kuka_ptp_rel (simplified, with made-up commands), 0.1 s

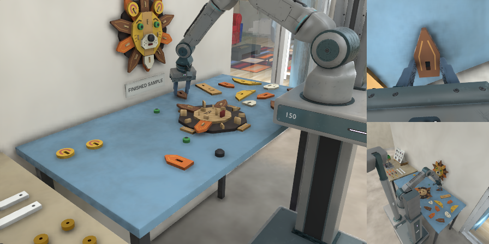R joints 94 57 5 83 -28 28 -128, 20 -650 843, -15 -25 -96, 86 -50 0, 45. Torso joints 571. Base. Camera 1118 275 1302, -71 -59 -39, -64 77 -1

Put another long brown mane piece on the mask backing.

PTP_REL {A1 -1.35, A2 -2.28, A3 -0.77, A4 1.56, A5 0.73, A6 1.11, A7 2.45}
GRIP(35.0)
